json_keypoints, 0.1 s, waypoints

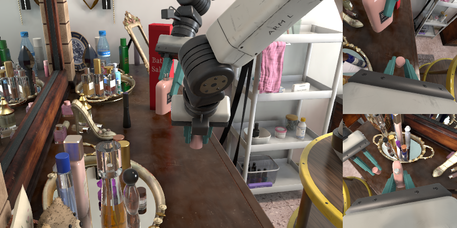R 550 -311 1038, 35 46 -82, 79 -61 0, 25. L 503 -187 968, -14 -59 -80, -97 23 0, 28. Camera 689 438 1305, -18 -90 -40, -98 19 1
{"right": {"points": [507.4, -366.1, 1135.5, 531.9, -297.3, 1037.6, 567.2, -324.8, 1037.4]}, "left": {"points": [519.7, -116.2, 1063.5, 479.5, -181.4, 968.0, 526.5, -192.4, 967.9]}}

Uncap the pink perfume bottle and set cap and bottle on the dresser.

{"right": {"points": [507.1, -366.2, 1136.7, 541.4, -304.9, 1038.9, 557.2, -317.2, 1038.8]}, "left": {"points": [521.9, -116.9, 1016.1, 493.9, -184.4, 920.3, 513.2, -189.5, 920.4]}}
